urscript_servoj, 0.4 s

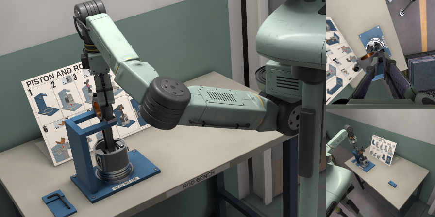R joints -68 111 69 90 68 110 109, 687 155 1056, 0 0 -100, -66 76 -1, 10. Torso joints 609. Base. Camera -239 1142 1711, 53 -71 -47, -83 -54 -11
servoj([-1.1865, 1.9344, 1.1983, 1.5735, 1.1787, 1.9122, 1.9010])
rq_move(235)
set_torso([0.609])
set_base([0.000, 0.000, 0.0000])

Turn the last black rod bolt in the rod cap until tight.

servoj([-1.1757, 1.9109, 1.1746, 1.5760, 1.2024, 1.9376, 2.6735])
rq_move(213)
set_base([0.000, 0.000, 0.0001])
